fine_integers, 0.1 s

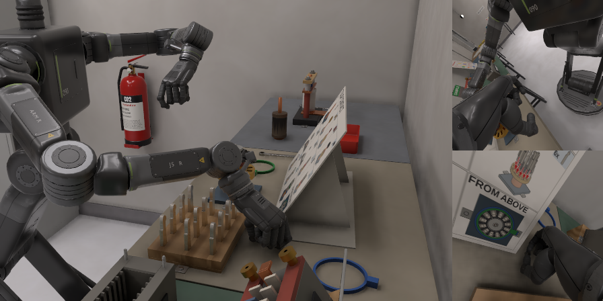R 601 -333 896, 0 0 -100, 89 -46 1, 2, tips 17 34 105, 18 58 107, 7 44 72, -10 40 63, -21 39 57. L 342 79 1102, 0 0 -100, 51 86 0, 29, tips 16 -16 107, 16 -78 108, 6 -43 74, -10 -40 66, -21 -39 59. Base. Camera 554 -1136 1430, -5 93 -36, 100 5 -1
60102,-33288,89556,26798,16302,43,222,1731,3379,10546,1837,5846,10708,674,4356,7156,-999,3997,6312,-2105,3948,5663,34213,7917,110202,8353,30279,37,2950,1625,-1630,10691,1647,-7811,10777,612,-4348,7397,-966,-4034,6609,-2141,-3886,5943,0,0,0

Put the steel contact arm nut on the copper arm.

60088,-33316,90640,26802,16317,23,48,1832,3667,10447,1946,5496,10637,674,4357,6851,-999,3997,6010,-2109,3932,5504,34216,7907,110219,8355,30287,35,2965,1617,-1613,10688,1648,-7822,10778,614,-4341,7321,-967,-4033,6615,-2149,-3887,5985,11,2,-1
